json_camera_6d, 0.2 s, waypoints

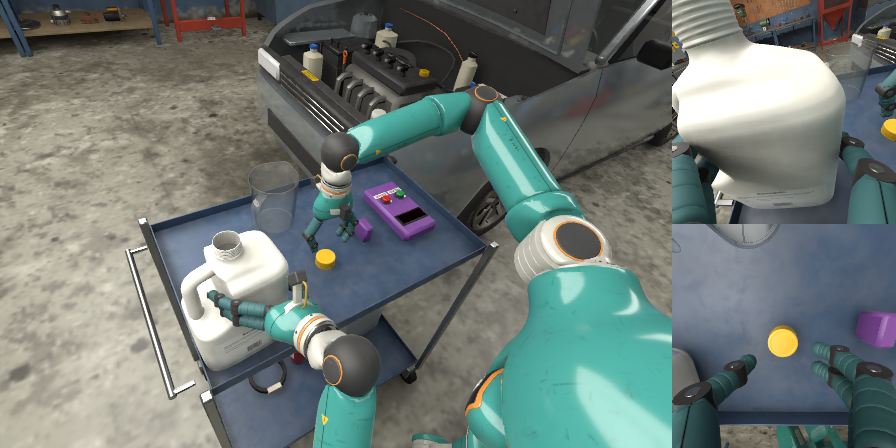R -17 37 811, -10 71 70, 81 -35 47, 60, tips 0 -39 146, 12 38 147, -12 38 147. L -132 113 610, -65 -26 72, 76 -12 64, 115, tips 0 64 148, 12 -77 142, -12 -60 148. Camera 676, 10 -70 -70
{"right": {"position": [-0.017, 0.037, 0.811], "rotation": [-0.578, -0.614, 0.538, 0.810, -0.348, 0.472], "gripper": 0.060, "thumb": [0.000, -0.039, 0.146], "index": [0.012, 0.038, 0.147], "middle": [-0.012, 0.038, 0.147]}, "left": {"position": [-0.132, 0.113, 0.610], "rotation": [0.078, -0.958, -0.276, 0.758, -0.123, 0.641], "gripper": 0.115, "thumb": [0.000, 0.064, 0.148], "index": [0.012, -0.077, 0.142], "middle": [-0.012, -0.060, 0.148]}}

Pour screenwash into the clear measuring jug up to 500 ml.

{"right": {"position": [-0.016, 0.029, 0.804], "rotation": [-0.591, -0.605, 0.533, 0.800, -0.360, 0.479], "gripper": 0.060, "thumb": [0.000, -0.039, 0.146], "index": [0.012, 0.038, 0.147], "middle": [-0.012, 0.039, 0.147]}, "left": {"position": [-0.133, 0.113, 0.611], "rotation": [0.086, -0.963, -0.257, 0.754, -0.105, 0.648], "gripper": 0.100, "thumb": [0.000, 0.029, 0.149], "index": [0.012, -0.068, 0.147], "middle": [-0.012, -0.030, 0.150]}}
